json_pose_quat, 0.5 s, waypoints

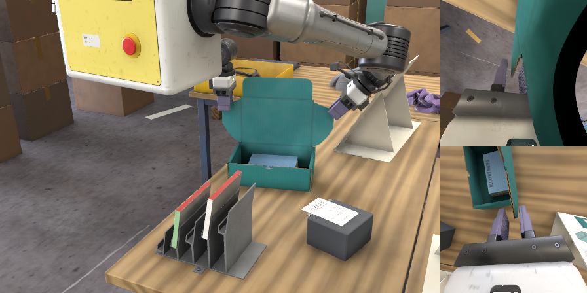R 595 -204 1037, -25 62 -74, 94 35 -1, 22. L 474 117 1040, -1 0 -100, -94 -34 1, 24. Base. Camera -737 -721 1535, 75 53 -40, 57 -82 -3
{"right": {"position": [0.595, -0.204, 1.037], "rotation": [0.299, -0.533, -0.766, -0.198], "gripper": 0.022}, "left": {"position": [0.474, 0.117, 1.040], "rotation": [0.005, 0.819, -0.573, -0.003], "gripper": 0.024}, "base": [0.000, 0.000, 0.000]}

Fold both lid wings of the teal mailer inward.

{"right": {"position": [0.592, -0.195, 1.027], "rotation": [0.297, -0.533, -0.767, -0.197]}, "left": {"position": [0.475, 0.117, 1.027], "rotation": [0.004, 0.821, -0.571, -0.001]}}
